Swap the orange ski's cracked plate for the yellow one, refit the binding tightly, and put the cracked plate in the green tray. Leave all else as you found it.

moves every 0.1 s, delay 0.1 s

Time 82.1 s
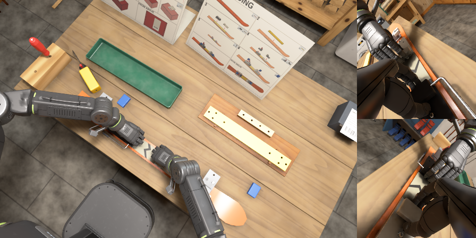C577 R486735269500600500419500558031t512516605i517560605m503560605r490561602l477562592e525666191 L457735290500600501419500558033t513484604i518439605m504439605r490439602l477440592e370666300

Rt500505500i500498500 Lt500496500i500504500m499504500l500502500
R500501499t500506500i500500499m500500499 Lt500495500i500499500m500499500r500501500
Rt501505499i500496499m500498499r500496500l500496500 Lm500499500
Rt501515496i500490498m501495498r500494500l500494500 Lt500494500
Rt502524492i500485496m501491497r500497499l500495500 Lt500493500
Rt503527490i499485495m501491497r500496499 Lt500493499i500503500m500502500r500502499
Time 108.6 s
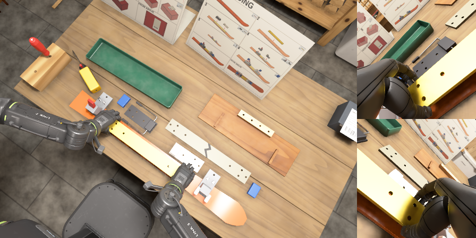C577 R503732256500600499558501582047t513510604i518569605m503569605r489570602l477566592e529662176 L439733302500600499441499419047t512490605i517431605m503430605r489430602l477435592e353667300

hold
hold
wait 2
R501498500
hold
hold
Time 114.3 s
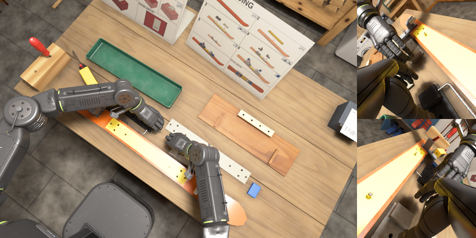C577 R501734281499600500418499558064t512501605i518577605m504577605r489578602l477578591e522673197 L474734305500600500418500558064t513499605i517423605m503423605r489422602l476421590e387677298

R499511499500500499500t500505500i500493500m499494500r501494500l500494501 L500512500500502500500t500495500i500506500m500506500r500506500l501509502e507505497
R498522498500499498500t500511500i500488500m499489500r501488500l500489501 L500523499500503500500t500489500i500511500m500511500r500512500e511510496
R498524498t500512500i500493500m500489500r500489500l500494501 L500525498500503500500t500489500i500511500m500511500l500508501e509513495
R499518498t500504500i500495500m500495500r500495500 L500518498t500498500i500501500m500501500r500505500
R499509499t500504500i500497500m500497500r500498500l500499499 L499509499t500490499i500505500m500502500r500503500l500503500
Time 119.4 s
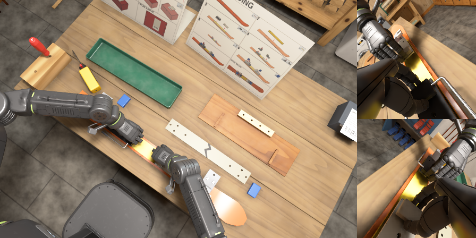C577 R486732270501600500419501559025t513519604i518557605m504557605r489553602l477553592e525667189 L457732290499600499418499558025t513479604i518441605m504441605r490447602l477445592e368670301

R500504499r500498499 L499504499t501480494i499512497m500507498
R500504499i499488497m500492498l500499500 L500504499
R499504499t501519495m500493498 L500504499t502479494i500513497
R499504499t501516496i499489497r501500500 L499504499
R499504499t500513497i500491498m500494499 L499504499t501480494
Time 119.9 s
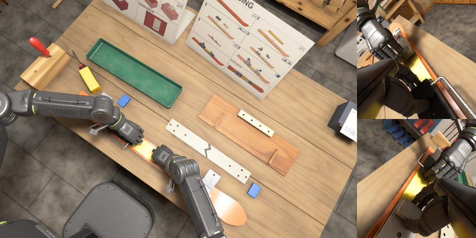C577 R486734270502600500419501559025t513520605i518557606m503557606r489552602l477552592e525668190 L457734290498600500418498558025t513478604i518441605m503441605r490446602l477445592e369671301

R499504499t500511498i500493498m500495499r500501501 L499504499t501481494i499512497
R499503499t500509498m500496499 L499503499t501483495i499511497
Rt500508498i500495498
Rt500507499i500495499 Lt501484495m500506498
R500500499t500509498 Li499510497
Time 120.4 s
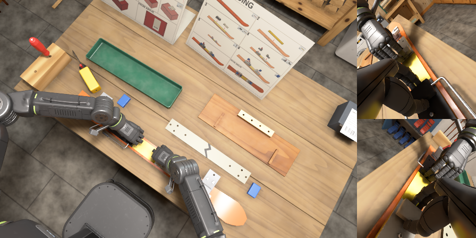C577 R486735270502600500419501559026t513518605i518557605m503557606r489552603l477552592e525669190 L457735290498600500418498558025t513479605i518441606m503441605r490446602l477445592e369672301

Rt501514497i499493498m500495498r500499500 Lr500499501
Rt501517496i499491498m500494498 Lt501483495i499511497m500507498
Rt501515497i499492498m500495498
Rt500506499i500497499m500498499 L500500499t501492498i500505499m500503499r500500499
R499501499t500499500i501500500m500501500r500501500 Lt500501500i501500500m500499500
R499500500t500498500i501501500m500501500r500502500l500501500 L500499499t500501500i500499500r500499500l500499500
R498497500t500498500i500502500m500502500r500503500l500502500 L500496499t500501500i500498500m500498500r500497500l500498500
R498489500t500498500i500503500m500502500r500504500l500503500 L500489499t500502500i500498500m500498500r500496500l500496500
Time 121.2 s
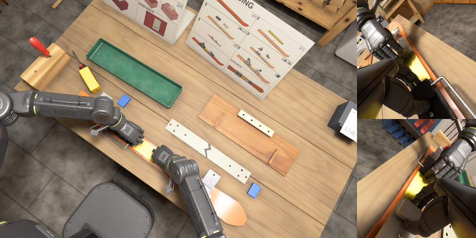C577 R486735270502600500419501559028t513517605i519558606m503559606r489553602l477552592e525669190 L457735290498600500418498558029t513481605i518440605m503439605r489446602l477444592e369672301

R499480500t500496500i500504500m500504500r500505500l500505500 L500479499t500504500i500496500m500496500r500495500l500495500
R507474493t500493500i500508500m500508500r500513500l499513500 L499465499t500508500i500494500m500494500r500489501l500488500
R519474484t500495500r500510500l500513500e507490479 L496452501t500506500m500496500
R530480475501500501500t500498500i499504500m500504500r500508500l500510500e510493469 L486450509499500499500e494484500
R537489469501500502500t500501500e510499463 L472459519e471485498
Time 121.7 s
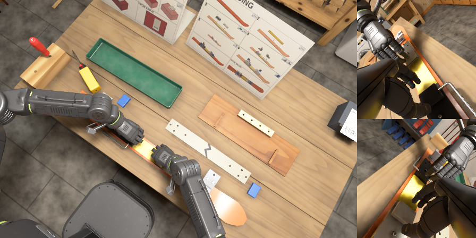C577 R489728267502600500419501559043t512511605i518566606m503567606r489565603l476566592e527665184 L457724291498600500418499558041t513488605i518434605m503433605r489434602l477432592e366666301

R540495467e509503463 L459474528499500498500e461493496
R541498467500499502500e507505464 L450487535499500498500
R541500466500499502500 L447495538498500498500
R541501466501499502500 L446499540498500498500
R542501466501499502500 L446500539499501498500
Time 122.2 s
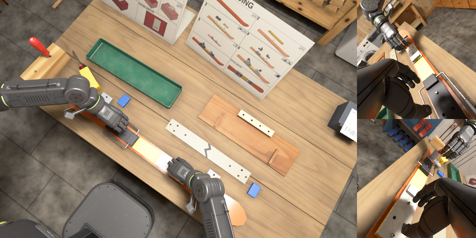C577 R504726255499600501419498559042t513512605i517567606m503567606r489567603l476568592e529666171 L442715301501600499418501558042t513488605i518433605m503433605r489433602l477431592e353665300

R542500466501500502500 L446501539499501498500
R542500466 L448504537499500498500
R541500466500500502500e500502476 L453510534e480505493
R532500474 L465511524499500499500e488504495
R519500484500499501500 L480508514e495501498
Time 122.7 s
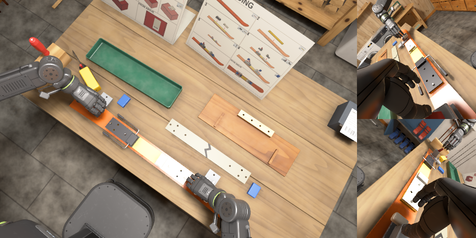C577 R521726242496600503419495558042t513512605i517567606m503567606r489567603l476568592e530669158 L422716317505600497419506558042t513488605i518433605m503433605r489433602l477431592e340668296

hold
L497501501
hold
hold
hold
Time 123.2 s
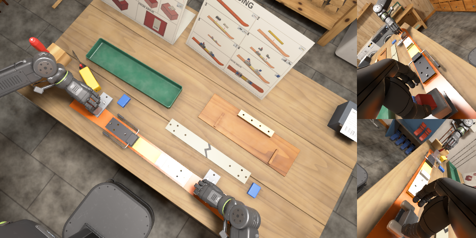C577 R525726238495600503419494558042t513512605i517567606m503567606r489567603l476568592e530669155 L417718321505600496419506558042t513488605i518433605m503433605r489433602l477431592e338669295

R499500500500501500500t500499500i500501500l500501500 L500500500r500499500
R499501500t500494500i500506500m500506500r501506500l500507500 L501501501t500506500i500494500m500494500r500494500l500494500
R499502500501502500500t500488500i500512500m500512500r501512500l501508499 L501503501501500499500t500507500i500493500m500493500r500493500l500493499
R499503500t500485500i500514500m500515500r500515499l500512496 L501505501
R499506500 L500514500i500498500l500499500
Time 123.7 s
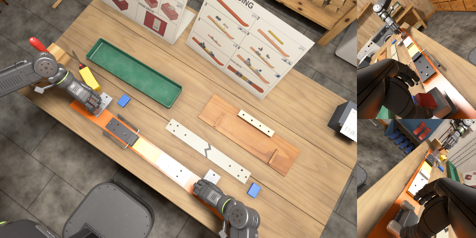C577 R525727238495600504420494559064t512501605i518578606m503578606r490578603l477576591e530669155 L418719321505600497419506558054t513494605i518427605m503427605r489427602l477425591e338669295

R499510500l500506498 L500524500
R499513500l500505498 L500533499
R499515499 L500536499
R499513499 L499529499
R499510499 L499519499
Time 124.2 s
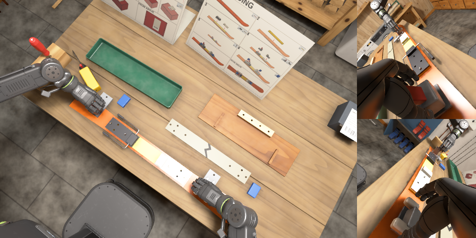C577 R525732238495600504420494559074t512495605i518582606m503583606r489583602l477583588e530670156 L418730321506600497419506558056t513495605i518427605m503427605r489426602l476425592e339672296

R499506499 L499509499
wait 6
L500499499
hold
hold
Rt500505500i500496500m500496500r500493500l500496502 Lt500494500i500505500m500506500r500505500l500505500
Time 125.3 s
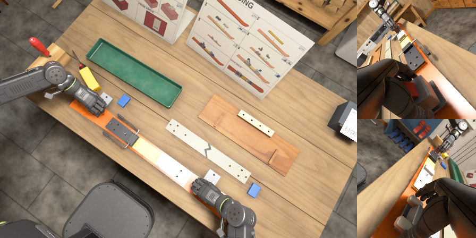C577 R525734238495600504420494559074t512495605i518582606m503583606r489583602l477583588e530672156 L418733321506600497419506558056t513495605i518427605m503427605r489426602l476425592e340674296

Rt500510500i500490500m500490500r500488500l500491503 Lt500489500i500511500m500511500r500511500l500511500
Rt500511500i500490500m500489500r500487500l500490503 Lt500488500i500512500m500512500r500512500l500511500
Rt500510499i500491499m500490499r500494500l500492502 Lt500496500i500502500m500501500r500506500l500504500
Rt500508500i500499500m500500499r500501500l500500501 Lt501483497i500506499m500502499l500501500
Rt501526498i500491500m500497499 Lt502467490i499514497m500507497
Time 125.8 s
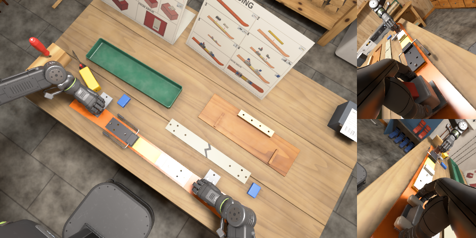C577 R525734238495600504420494559058t513502604i518573605m503574606r489570602l477572592e530672156 L418733321506600497419506558042t513488605i518434606m503434606r489437602l477436592e340674296

Rt503542492i499482499m501493499 Lt504460484i499521494m501511496
Ri499478499m501489499 Lt503463485i499522494m501512496
Rt503541488i499473496m501483497r500498500l500498500 Lt504462484i500526493m501517496r500504500l500504500
Ri500472496r500496500l500496500 Li500527493
R500498499 L500498499
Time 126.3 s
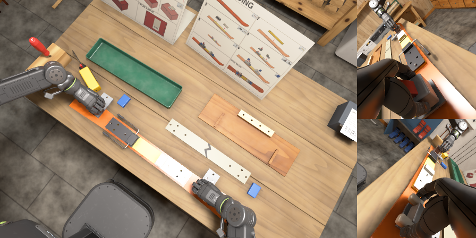C577 R525734238495600504420494559055t513508605i517576606m503576605r489572602l477573592e530672156 L418733321506600497419506558038t513483604i518433605m504433605r489439602l477438592e340674296

R500496499 L499496499t503464485i499525493
R500491499t503538490i499475497m500484498 L499491499t503466487i498523494m500515496
R499484499t503533492i499479498m500486498 L499483499t503468489i498522495
R497474500500502500500t502528495i499482499m500487499 L501474498500498500500t502470490i499521495m500514496e498488500
R495464502500505500500t501524496i499484499m500489499 L503465495500495500500t502472491i500519496
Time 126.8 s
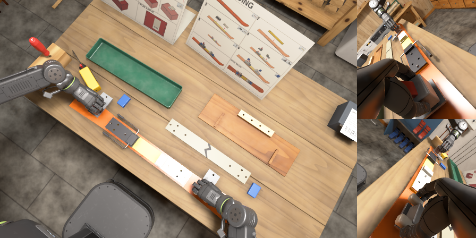C577 R525730238495600504420494560056t513507605i518575605m504576605r489569602l477571592e530670155 L418729321506600497419506558038t513484604i517434605m503433606r489441602l477440592e339673295

R489463507500513499500t501522497i500486499 L508465491501487501500t501475493i500518497m500512497
R482473512500522498500t501521498i500485500m500490499 L515474485501477501500
R475486517499531496500t501525496i500483499m500489498e499487493 L521486481501468502500e491494497
R472495520499536496500t502531494i499480498m500488498e499487498 L524494479501464501500e490491496
R470498521500538496500t503540490i499476497m500486498e500485504 L525497478501462501500e496489497
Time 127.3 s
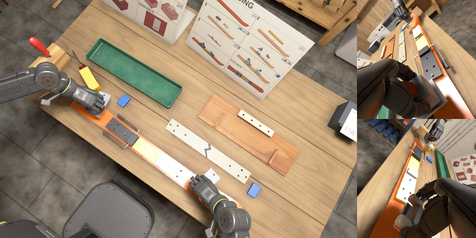C577 R520721243499600503437498578056t513506605i518575605m503575605r489569602l477571592e529667152 L423721317503600500406503535038t513485605i518434606m503434606r489441602l477440592e335669294

R469499522500538496500t503542489i499475497 L525498478502462501500t502472492i499517496
R468498522501537496500t503543487i500473496m501484497r500498500l500498500 L525498477502462501500
R468499522501537496500 L525498477502462500500
R469499522501537496500t503541488i500474496 L526498477502462500500
R469499522501538496500t502537491i499477498m500485498 L526498477502462500500t502471491i500518496
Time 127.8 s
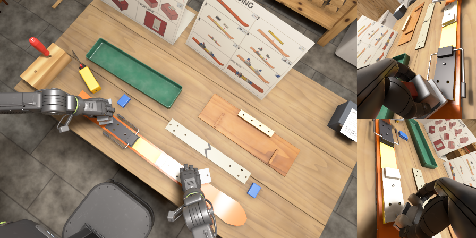C577 R507721252506600499490502600055t513507605i518575605m504575606r489568602l477569592e530660160 L434721308499600503403500477038t513485605i517434605m503434606r489441602l477440592e338664295

R470499523501538496500t501532493i499480498m499488498 L526498478502462500500
R470499523501539495500t501527496i499483499m499489499 L526498478502461500500
R470499523500538495500t500523497i499485499e484489571 L526498478502461501500e555495514
R469499523500538495500t500520498i500486500m500490499e475477577 L527498477502461501500e565484510
R474499519500532496500i500485499e472473566 L522498481502468501500e560479506
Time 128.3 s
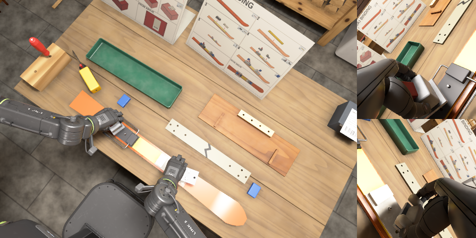C577 R496721261510599494538502593056t513506605i517575605m503575606r489567602l477569592e528659178 L443720300496600504424500434038t513485605i518434605m503434606r489441602l477440592e351663299

Rt501529495i500482499m501489498e478480544 L513498488501479501500e541483502
R492498504500510498500t503542488i499475496m501485497 L505498494e520491500
Rt503544487i499474496 Le507497500
Rm500484497
hold
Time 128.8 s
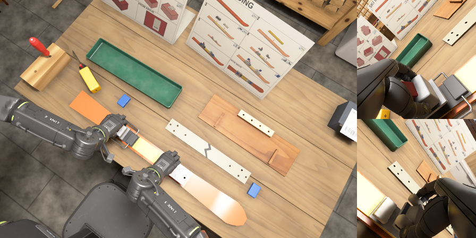C577 R491721265511599492558500581055t513506605i517574605m503575606r489567602l477569592e521652195 L447720296494600504442500418038t513485605i518434605m503434606r489441602l477440592e366658300

Rt502539490i500477497m500485497
Rt501533493i500480498m501488498
Rt500527495i500483499m501489498
Rt500522497i500486499m500490498
Rt500519498i500487500m500491499
R500501499499499498500 L500501499
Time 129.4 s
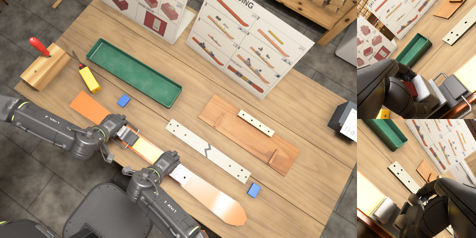C577 R491721265511599492558500581056t513506605i518575605m503575606r489567602l477569592e521652195 L447720296494600504442500419038t513485605i518434605m503434606r489441602l477440592e366658300

R500504499497499495500t501523497i499485499m500490498e494496510 L500504498501501500500e503498499
R499506499496499494500t502533494i499480498m500487498e491493513 L500506498e504496500
R499506499t503543488i499475496m500484497e491491512 L500506498e504494499
R499505500t503544487i499474496e493492508 L500505499e505494500
R500505499r500499500e495493506 L500505499e504493499
